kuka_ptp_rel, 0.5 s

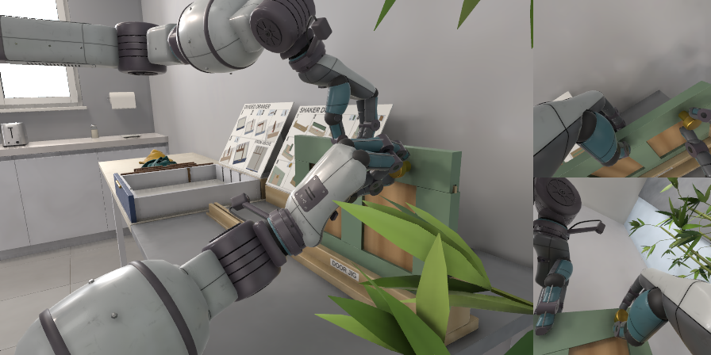R joints 16 24 -7 105 -96 -35 148, 740 -367 241, 100 2 -2, 3 -56 83, 11, tips 22 37 153, 23 81 154, 9 56 78. L joints 101 4 -90 78 50 -79 79, 783 -235 256, 3 -3 -100, -100 -1 -3, 14, tips 22 -40 153, 31 -74 155, 6 -75 154. Torso joints 539. Base. Camera 347 -731 342, 45 87 -21, 88 -47 -4

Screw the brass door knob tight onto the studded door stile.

R: PTP_REL {A1 0.26, A2 -0.10, A3 -0.17, A4 -0.27, A5 -0.12, A6 -0.05, A7 0.04}
R: GRIP(0.0)
L: GRIP(0.2)
